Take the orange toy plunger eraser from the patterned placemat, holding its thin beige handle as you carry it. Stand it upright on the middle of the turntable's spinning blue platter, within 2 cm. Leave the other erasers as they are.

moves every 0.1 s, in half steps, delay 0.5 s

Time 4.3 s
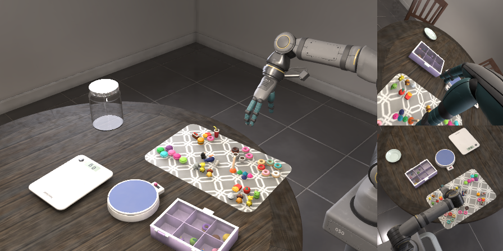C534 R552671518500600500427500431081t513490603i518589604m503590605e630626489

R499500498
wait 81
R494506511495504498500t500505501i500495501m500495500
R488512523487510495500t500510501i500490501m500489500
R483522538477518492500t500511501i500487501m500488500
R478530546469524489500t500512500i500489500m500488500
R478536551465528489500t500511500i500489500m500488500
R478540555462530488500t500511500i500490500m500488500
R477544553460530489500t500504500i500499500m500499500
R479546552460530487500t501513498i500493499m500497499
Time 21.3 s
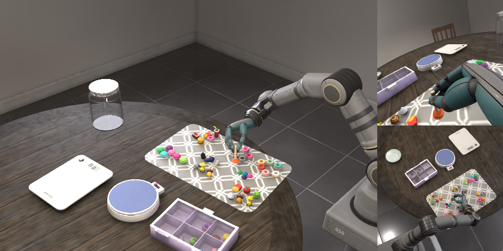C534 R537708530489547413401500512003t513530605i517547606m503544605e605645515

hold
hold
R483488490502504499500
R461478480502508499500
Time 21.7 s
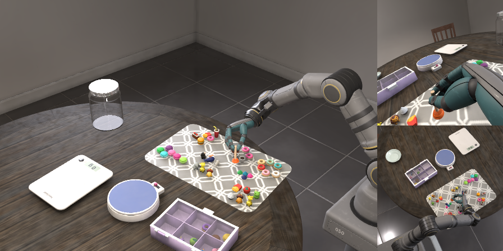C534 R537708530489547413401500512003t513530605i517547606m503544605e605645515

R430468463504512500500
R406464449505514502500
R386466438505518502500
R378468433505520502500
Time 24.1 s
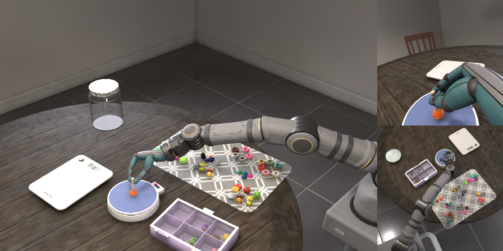C534 R459708490457556429412493547002t513530604i518546605m503544605e577671494

R500500500
hold
R501500502
hold
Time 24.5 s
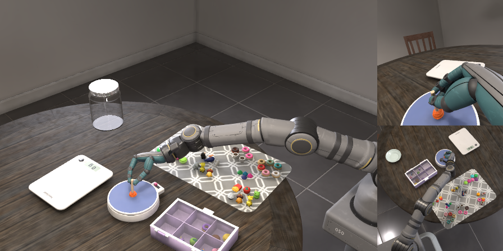C534 R458709490457556429412493547002t513530604i518546605m503544605e577672494

hold
hold
hold
hold
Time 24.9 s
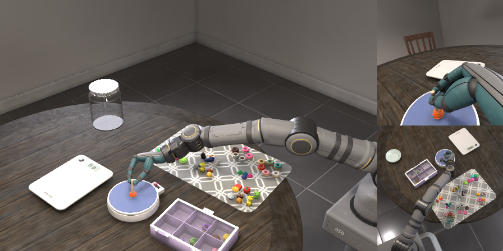C534 R458709490457556429412493547002t513530604i518546605m503544605e577672494

hold
hold
hold
hold
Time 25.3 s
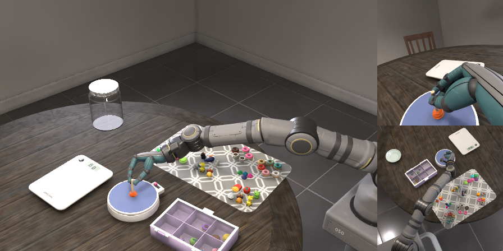C534 R459709490457556429412493547002t513530604i518546605m503544605e577672494

hold
hold
hold
hold
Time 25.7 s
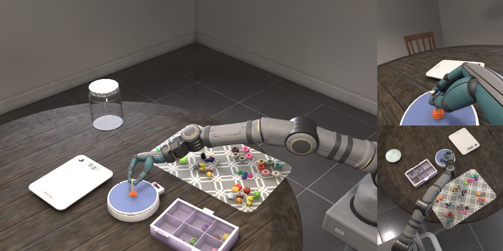C534 R459709490457556429412493547002t513530604i518546605m503544605e577672494

hold
R499504498
R499506498t500504499i500497499
Rt500501500i500499500m500499500
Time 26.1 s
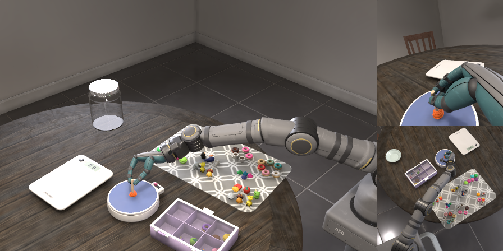C534 R459709490457556429412493547002t513530604i518546605m503544605e577672494

Rt500499500i500501500m500501500
R502502499t500499500i500501500m500502500
Rt500498500i500502500m500503500
Rt500497500i500503500m500503500
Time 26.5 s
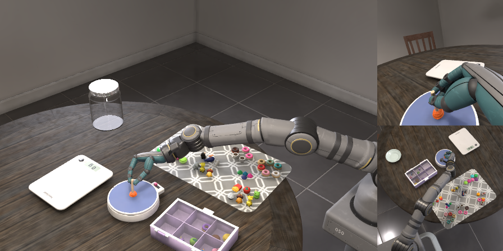C534 R458709490457556429412493547002t513530604i518546605m503544605e577672494

Rt500495500i500506500m500507500
Rt500494500i500507500m500510500
Rt500496500
Ri500503500
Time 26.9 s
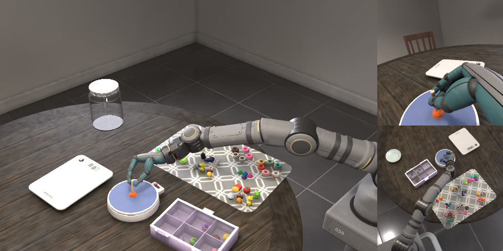C534 R459710490457556429412493547005t513529605i518548606m503545605e577673494

hold
hold
R501498502t500498500i500502500m500502500
R507492510t500493500i500508500m500507500
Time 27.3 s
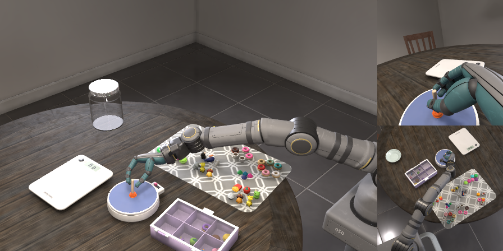C534 R459710490457556429412493548018t513523605i518554606m503554605e577672494

R514484522t500488500i500513500m500512500
R527468543t500488500i500512500m500511500
R536454559
R544438573
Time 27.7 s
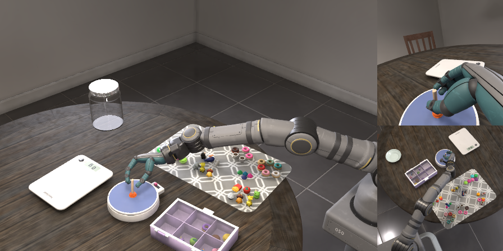C534 R459710490457556429412493547021t513522605i518556606m503556606e577672494

R546432576
R541438565
R532450549
R519470529
